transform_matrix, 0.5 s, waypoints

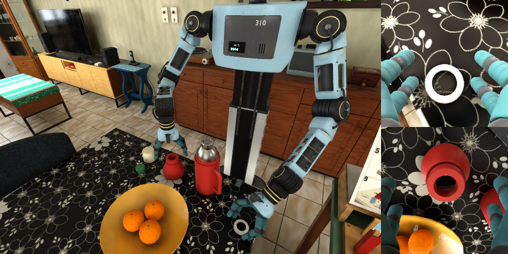R 414 -203 128, 0 0 -100, -55 83 0, 111, tips 19 -63 131, 19 63 131, -19 63 131, -19 -63 131. L 530 143 27, 60 -46 -65, -61 -80 0, 67, tips 19 42 131, 19 -42 131, -19 -41 131, -19 42 131. Base. Camera 895 178 677, -71 -41 -57, -47 88 -4
right matrix: -0.834 -0.551 0.000 0.414 -0.551 0.834 0.000 -0.203 0.000 0.000 -1.000 0.128; gripper: 0.111; thumb: 0.019 -0.063 0.131; index: 0.019 0.063 0.131; middle: -0.019 0.063 0.131; ring: -0.019 -0.063 0.131
left matrix: 0.520 -0.606 0.602 0.530 -0.397 -0.795 -0.458 0.143 0.756 -0.001 -0.655 0.027; gripper: 0.067; thumb: 0.019 0.042 0.131; index: 0.019 -0.042 0.131; middle: -0.019 -0.041 0.131; ring: -0.019 0.042 0.131
base: 0.000 0.000 0.000

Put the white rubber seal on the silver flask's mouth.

right matrix: -0.834 -0.551 -0.001 0.414 -0.551 0.834 -0.001 -0.203 0.001 0.000 -1.000 0.127; gripper: 0.110; middle: -0.019 0.062 0.131
left matrix: 0.523 -0.606 0.599 0.530 -0.398 -0.795 -0.457 0.143 0.754 0.000 -0.657 0.025; gripper: 0.055; thumb: 0.019 0.036 0.131; index: 0.019 -0.034 0.131; middle: -0.019 -0.034 0.131; ring: -0.019 0.034 0.131
